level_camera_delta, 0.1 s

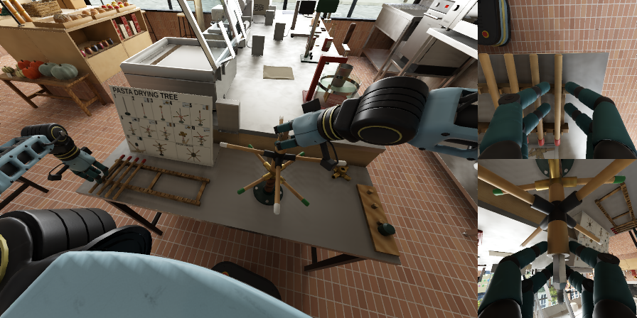R 117 284 314, -36 71 60, -87 -2 -49, 24, tips 19 -19 130, 19 21 131, -19 6 130, -19 -5 130. L -564 541 347, 0 100 0, -97 0 23, 21, tips 19 18 131, 19 -19 131, -19 -18 131, -19 19 131. Base. Camera 1368, 0 78 63, 100 0 0

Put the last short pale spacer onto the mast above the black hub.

R500501500500500500502t500498500i500502500m500502500r500498500 L500500500500500500499i500500500m500500500r500500500 B500500500
